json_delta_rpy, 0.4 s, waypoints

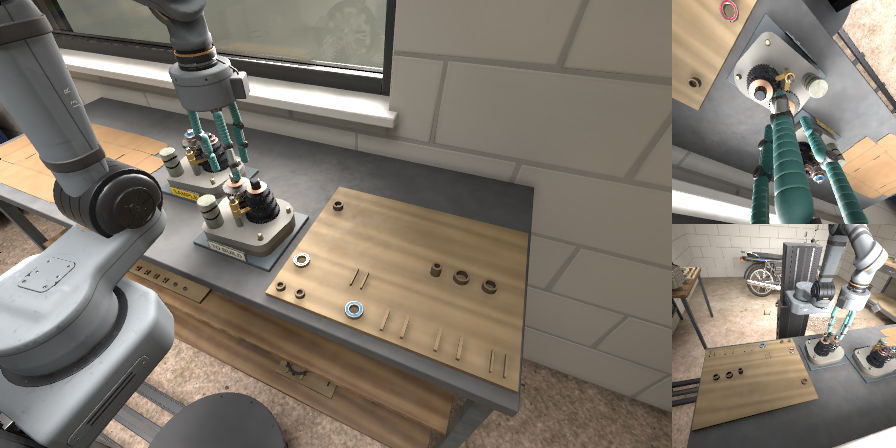R 443 13 174, 0 0 -100, -99 13 0, 56. Base. Camera 26 -444 557, 63 33 -70, 43 -90 -4

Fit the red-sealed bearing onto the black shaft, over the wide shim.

{"arm": {"position": {"x": -24.7, "y": -77.1, "z": 3.1}, "rotation": {"roll": 0.0, "pitch": 0.3, "yaw": 0.0}, "grip": 0.46}, "base": {"forward": 0.0, "left": 0.1, "turn_left": 0.0}}
